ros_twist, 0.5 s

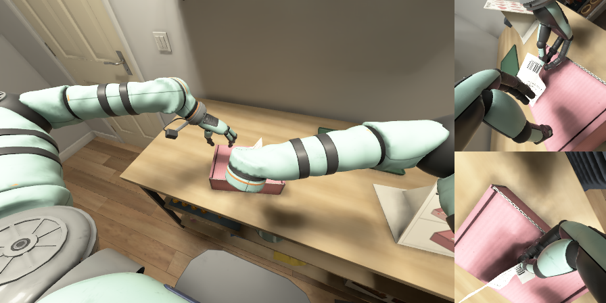R 422 71 117, 91 15 -39, -39 -5 -92, 0, tips 11 39 103, 18 41 105, 3 42 104. L 439 184 161, 15 -1 -99, -25 97 -4, 44, tips 13 -11 104, 17 -68 105, 4 -69 105. Base. Head 21 42. Camera 137 32 513, 60 26 -76, 35 -93 -4

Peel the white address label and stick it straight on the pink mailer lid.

right_twist: {linear: {x: 0.001, y: 0.000, z: 0.000}, angular: {x: 0.00, y: 0.00, z: 0.00}}
right_gripper: {position: 0.000}
right_thumb: {thumb_x: 0.000, thumb_y: 0.000, thumb_z: 0.000}
right_index: {index_x: 0.000, index_y: 0.000, index_z: 0.000}
right_middle: {middle_x: 0.000, middle_y: 0.000, middle_z: 0.000}
left_twist: {linear: {x: 0.077, y: -0.093, z: -0.038}, angular: {x: 0.00, y: 0.00, z: 0.00}}
left_gripper: {position: 0.026}
left_thumb: {thumb_x: 0.000, thumb_y: -0.031, thumb_z: -0.003}
left_index: {index_x: 0.000, index_y: 0.023, index_z: -0.001}
left_middle: {middle_x: 0.000, middle_y: 0.013, middle_z: -0.001}
cmd_vel: {linear: {x: 0.000, y: 0.000}, angular: {z: 0.000}}
head: {pan: 0.00, tilt: 0.00}
